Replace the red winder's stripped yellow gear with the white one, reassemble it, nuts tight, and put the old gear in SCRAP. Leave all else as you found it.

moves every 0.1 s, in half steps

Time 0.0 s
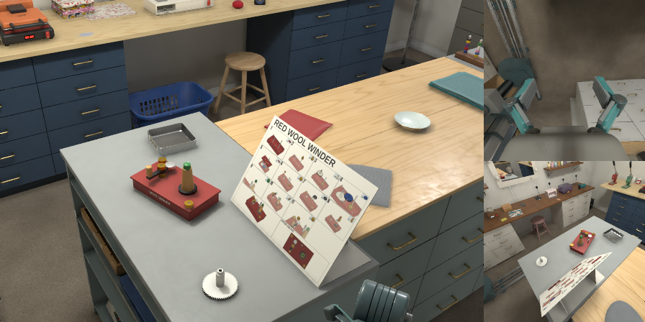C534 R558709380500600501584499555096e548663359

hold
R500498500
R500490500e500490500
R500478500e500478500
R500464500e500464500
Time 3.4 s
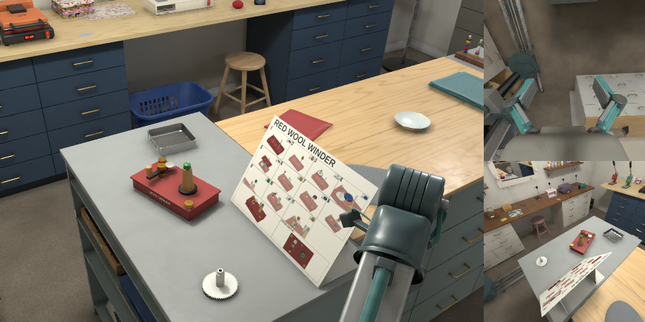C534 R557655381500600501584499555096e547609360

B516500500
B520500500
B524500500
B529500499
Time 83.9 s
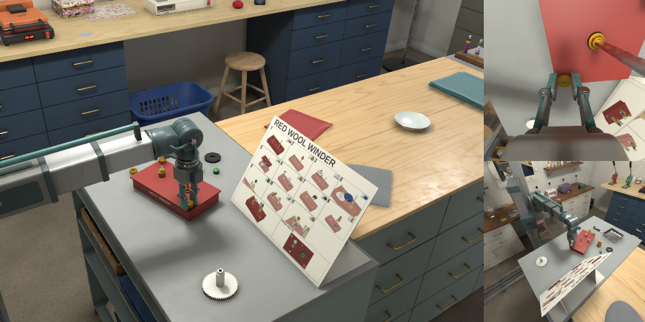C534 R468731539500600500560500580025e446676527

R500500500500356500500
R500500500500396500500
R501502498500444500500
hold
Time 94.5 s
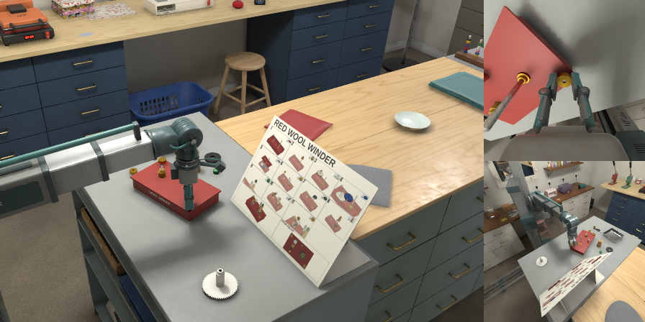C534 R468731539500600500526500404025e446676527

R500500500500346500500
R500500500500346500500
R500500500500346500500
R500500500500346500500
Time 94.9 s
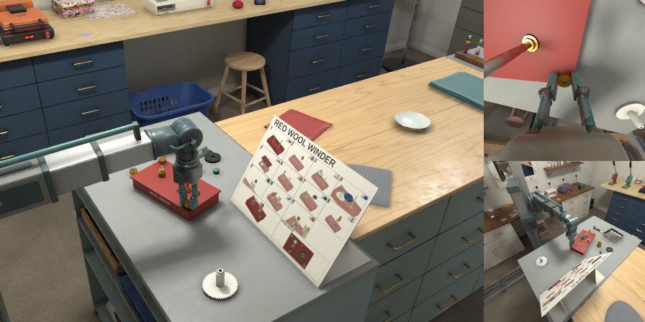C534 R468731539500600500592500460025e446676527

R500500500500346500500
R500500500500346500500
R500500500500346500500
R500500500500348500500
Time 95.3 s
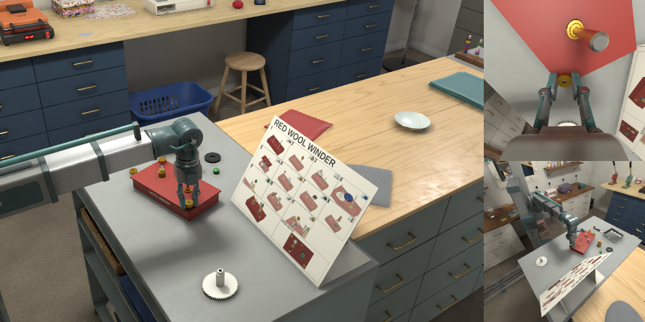C534 R468731539500600500589500546025e446675527

R500500500500348500500
R500500500500346500500
R500500500500354500500
R500500500500396500500
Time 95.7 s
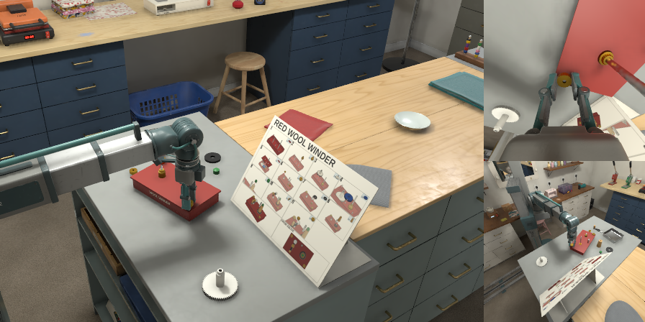C534 R468731539500600500521500598025e447675527

R500500500500444500500
hold
hold
hold
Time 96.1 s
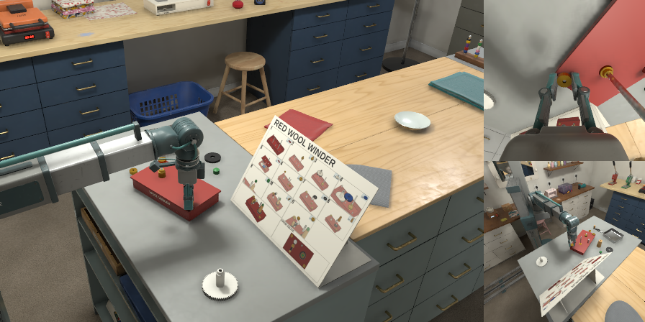C534 R468731539500600500497500600025e447675527

hold
R500500500500500500510
R500500500500510500509
R500500500500550500500
R500500500500596500500
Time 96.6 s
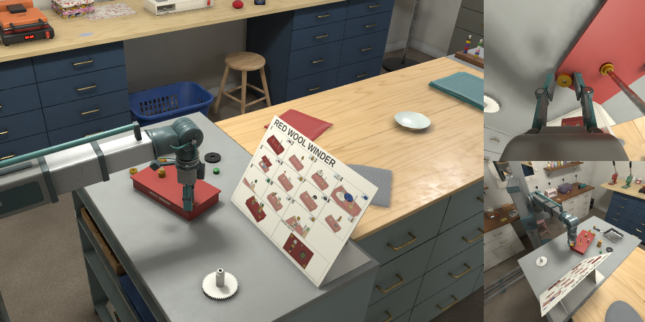C534 R468731539500600500511500599034e447675527

R500500500500632500500
R500500500500646500500
R500500500500652500500
R500500500500652500500
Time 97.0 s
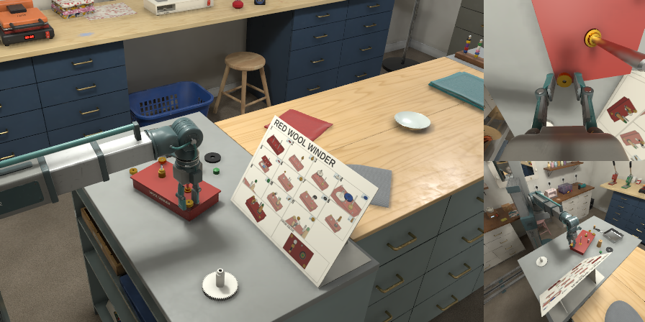C534 R468731539500600500581500558034e446675527

R500500500500654500500
R500500500499654502500
R500500500499654502500
R502500501500654500500
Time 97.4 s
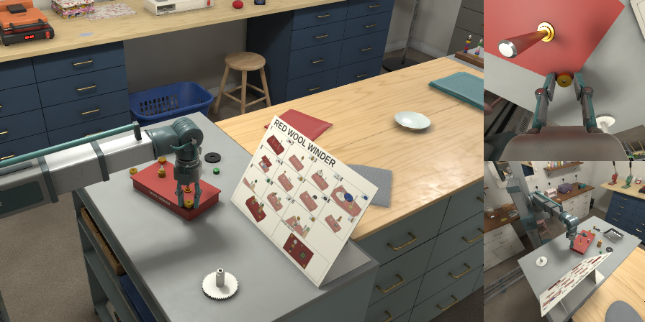C534 R468731539500600500596500473034e447675527

R500500500500654500500
R500500500500654500500
R500500500500652500500
R500500500500652500500
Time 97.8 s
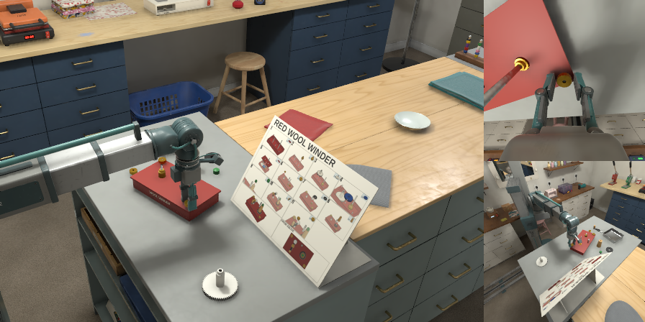C534 R468731539500600500540500408034e446675527

R500500500500654500500
R500500500500654500500
R500500500500654500500
R500500500500654500500
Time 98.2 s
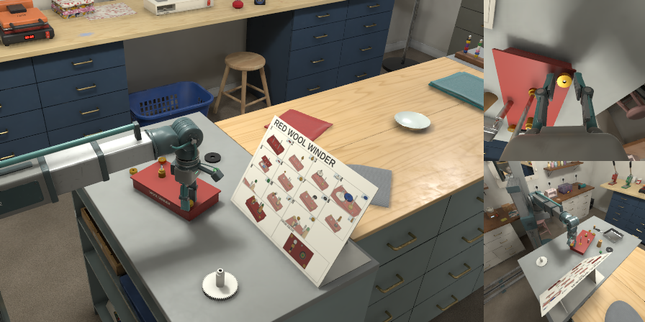C534 R468731539500600500454500411034e446675527

R500500500500654500500
R500500500500654500500
R500500500500652500500
R500500500500652500500
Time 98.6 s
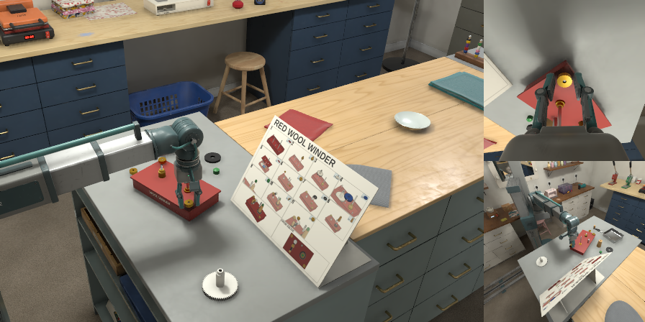C534 R468731539500600500402500480034e447675527

R500500500500654500500
R500500500500646500481
R500500500500604500500
R500500500500546500500
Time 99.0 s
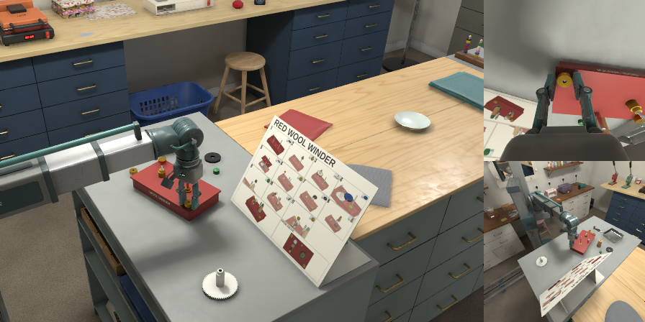C534 R468731539500600500414500552027e447675527

R500500500500470500500
R500500500500408500500
R500500500500368500500
R500500500500352500500
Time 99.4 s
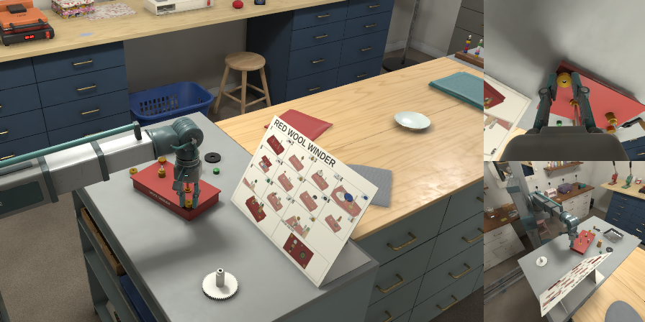C534 R468731539500600500400500505025e447675527

R500500500500348500500
R500500500500348500500
R500500500500346500500
R501500498500346500500
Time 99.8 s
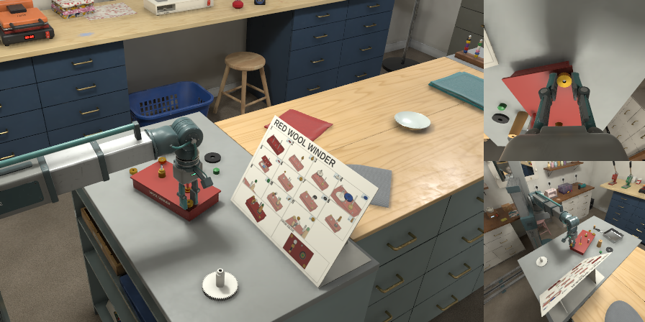C534 R468730539500600500433500426025e446675527

R501500498500346500500
R501500498500346500500
R500500500500346500500
R500500500500346500500
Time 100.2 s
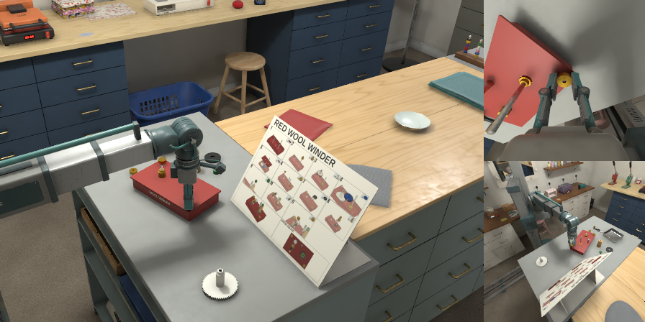C534 R468730539500600500516500401025e446675527

R500500500500346500500
R500500500500346500500
R500500500500346500500
R500500500500348500500
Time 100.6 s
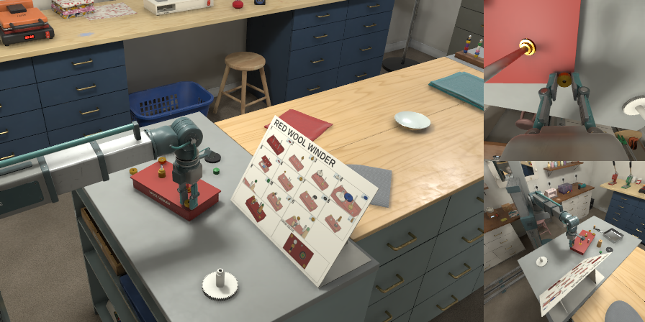C534 R468730539500600500587500450025e446675527

R500500500499348502500
R500500500499346502500
R500500500500346500500
R500500500500346500500
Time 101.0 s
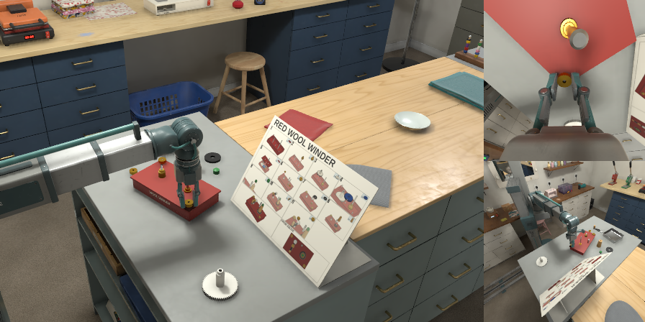C534 R468730539500600500593500536025e446675527

R500500500500346500500
R500500500500346500500
R500500500500346500500
R500500500500354500500
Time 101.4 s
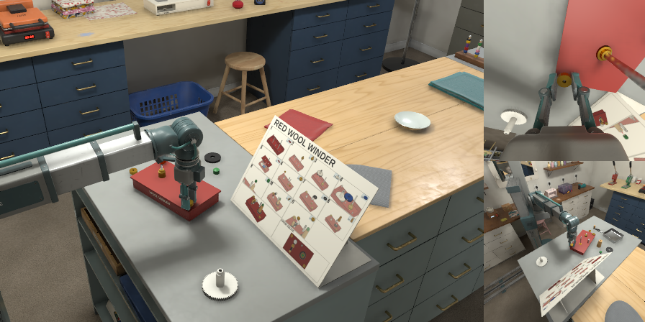C534 R468730539500600500531500595025e446675527

R500500500500396500500
R500500500500444500500
hold
hold
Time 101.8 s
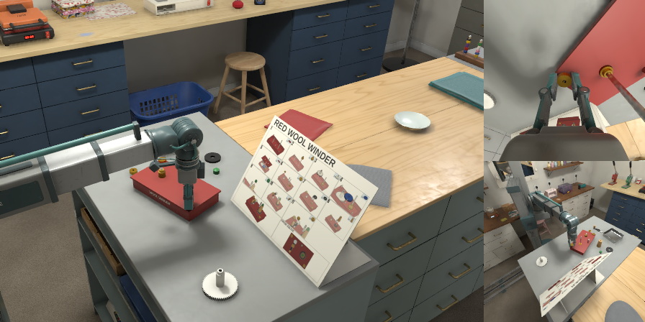C534 R468730539500600500497500600025e446675527

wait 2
R500500500500500500510
R500500500500510500509
R500500500500550500500
R500500500500596500500
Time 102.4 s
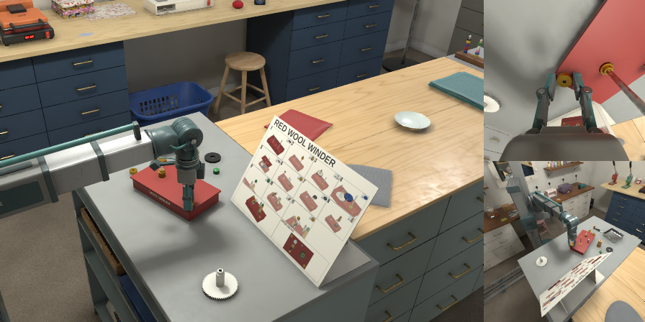C534 R468730539500600500511500599034e446675527

R500500500500632500500
R500500500499646502500
R500500500499652502500
R500500500500654500500
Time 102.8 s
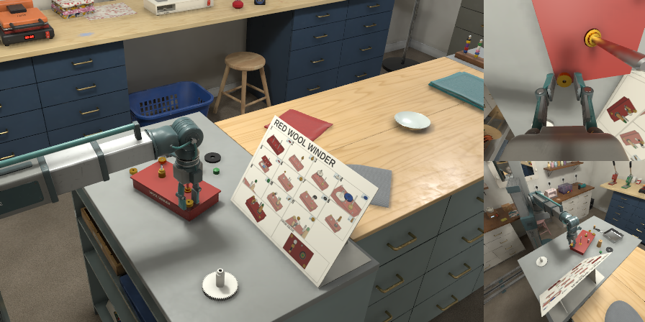C534 R468730539500600500581500558034e447675527

R500500500500654500500
R500500500500654500500
R500500500500654500500
R500500500500654500500
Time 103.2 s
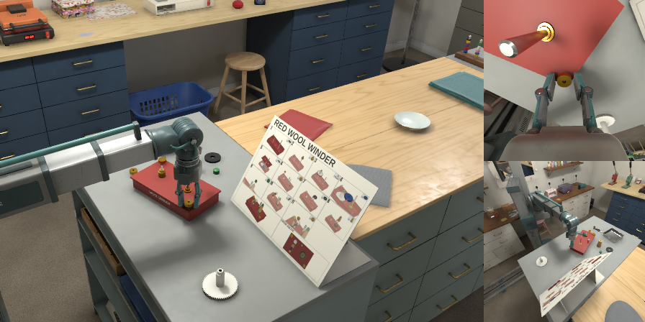C534 R468730539500600500596500473034e446675527

R500500500500652500500
R500500500500652500500
R502500501500654500500
R500500500500654500500
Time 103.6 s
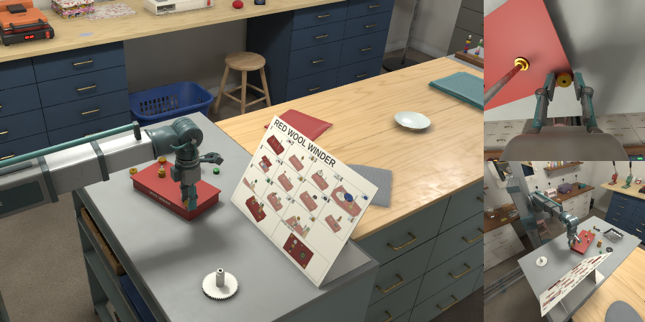C534 R468730539500600500540500408034e446675527

R500500500500654500500
R500500500500654500500
R500500500500654500500
R500500500500654500500
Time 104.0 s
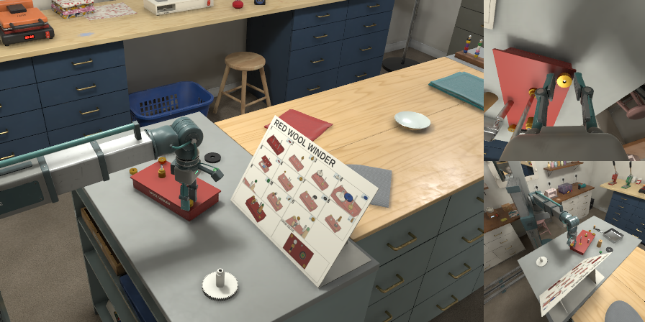C534 R468730539500600500454500411034e446675527

R500500500500652500500
R500500500500652500500
R500500500500652500500
R500500500500654500500
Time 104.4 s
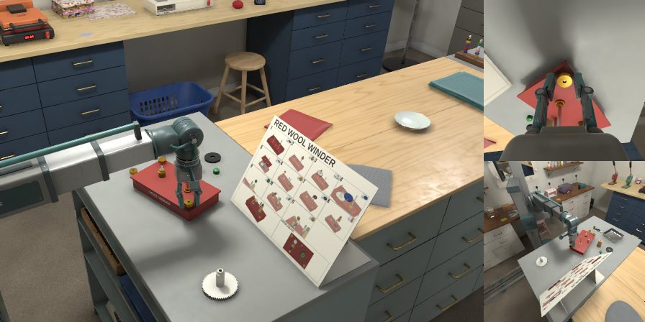C534 R468730539500600500402500479034e447675527

R500500500500654500500
R500500500500646500481
R500500500500604500500
R500500500500546500500
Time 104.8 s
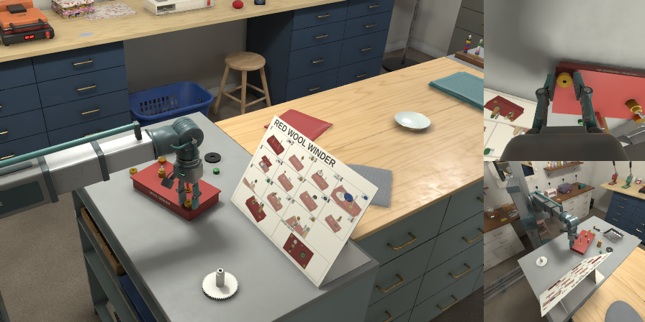C534 R468730539500600500414500552028e447675527

R500500500500470500500
R500500500500408500500
R500500500500368500500
R500500500500352500500
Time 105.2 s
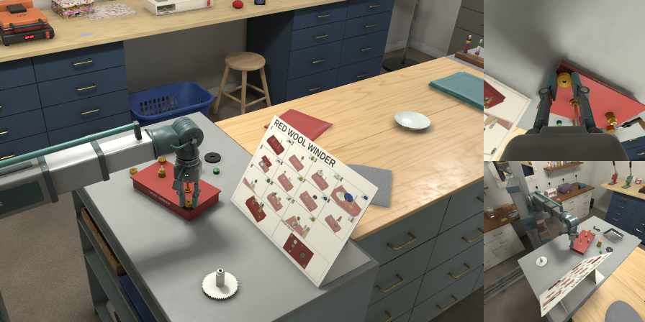C534 R468730539500600500400500505024e447675527

R500500500500348500500
R501500498500348500500
R501500498500346500500
R501500498500346500500
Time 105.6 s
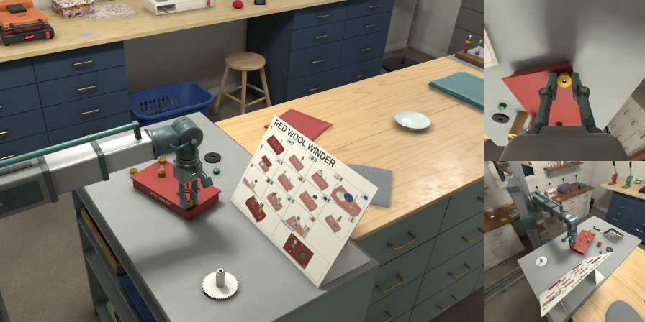C534 R468730539500600500433500426024e446675527

R501500498500346500500
R500500500500346500500
R500500500500346500500
R500500500500346500500
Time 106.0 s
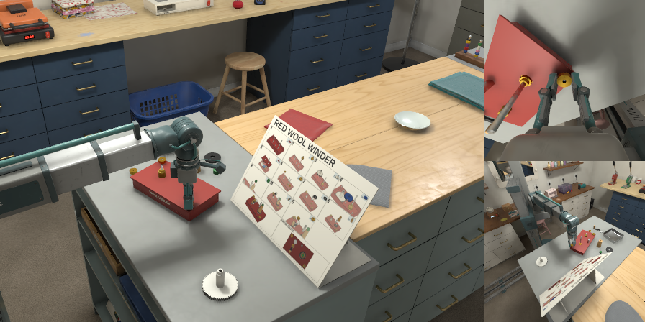C534 R468730539500600500516500401024e446675527

R501500498500346500500
R503500500500348500500
R503500500500348500500
R502500501499346502500
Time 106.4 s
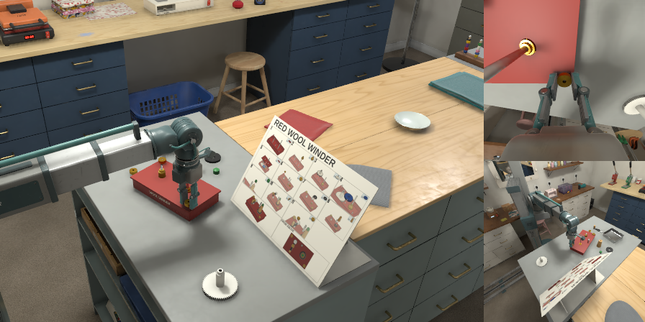C534 R468730539500600500586500450024e446675527

R502500501499346502500
R502500501499346502500
R500500500502346501500
R500500500502346501500
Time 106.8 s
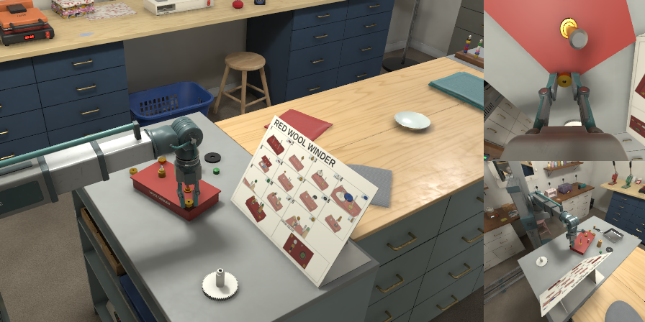C534 R468730539500600500593500536024e446675527

R500500500500346500500
R500500500500346500500
R500500500500346500500
R500498500500354500500
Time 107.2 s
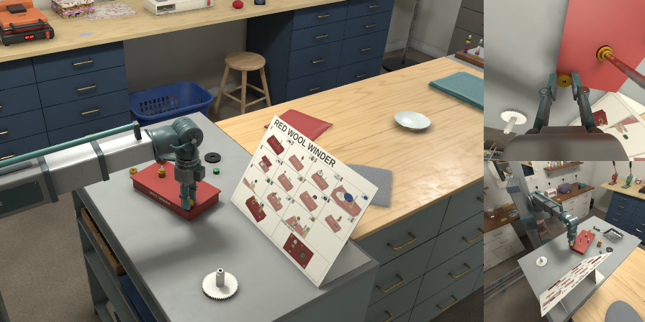C534 R468730539500600500531500595024e447675527

R500496500500396500500
R500494500500444500500
R500494500
hold
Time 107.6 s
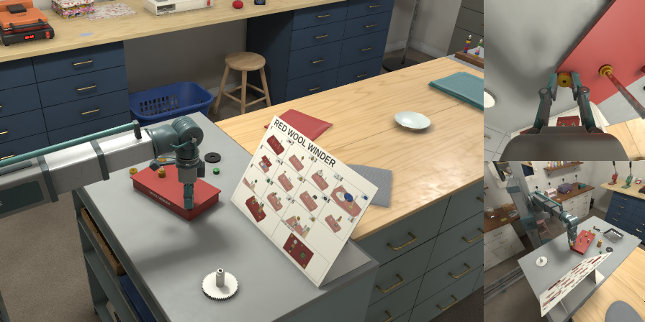C534 R468729539500600500496500600024e447675527

hold
hold
R500494500
R500486500
R500476500
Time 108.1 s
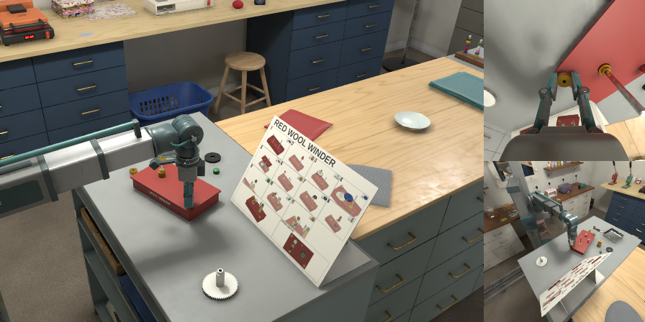C534 R468728539500600500496500600024e447674527

R498470499500506500500
R488474493500536500500
R475482487500572500500
R466494482500602500500
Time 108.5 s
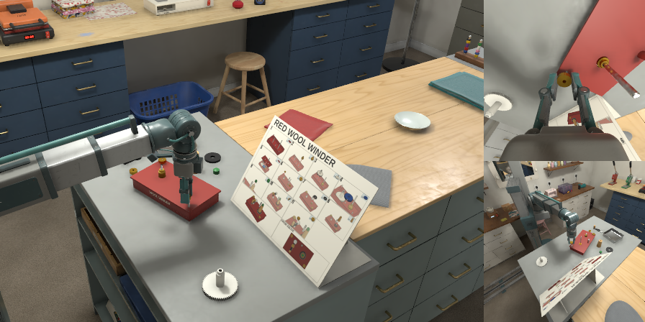C534 R466724538500600500521500598024e445670526

R463504480500614500500
R461510479500618500500
R461514479500618500500
R461516479500620500500
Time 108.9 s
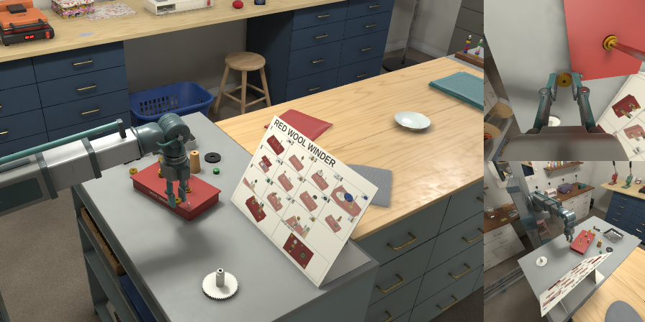C534 R460726534500600500578500563024e438671522

R461520479499620502500
R461522479499620502500
R461522479500620500500
R462524477500620500500
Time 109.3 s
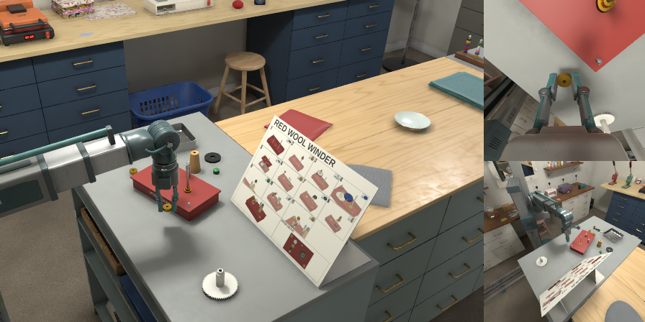C534 R453729530500600500600500498024e432674519

R462526477500620500500
R462530477500618500500
R461532479500616500500
R464538481500608500500
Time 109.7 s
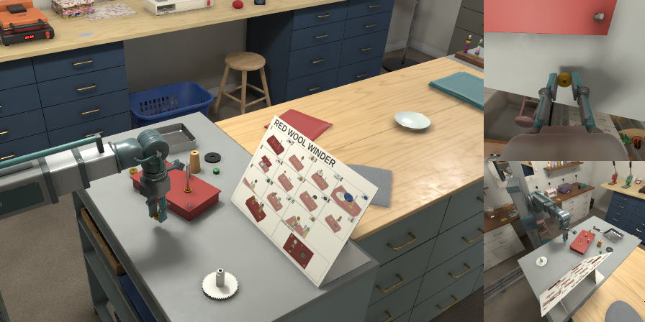C534 R447734527500600500576500435024e425678515

R469542485500594500500
R480542490500564500500
R489534495
R497526498
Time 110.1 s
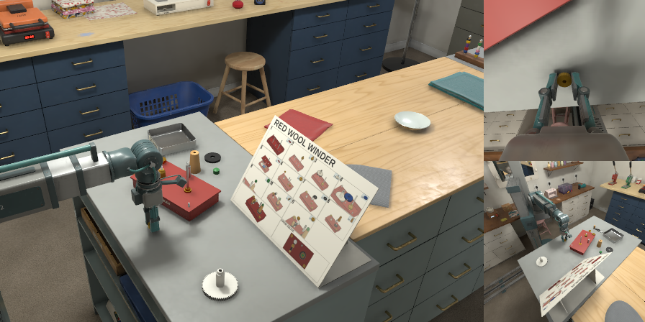C534 R443741525500600500549500413024e421684513

R500516500500502500511
hold
hold
hold
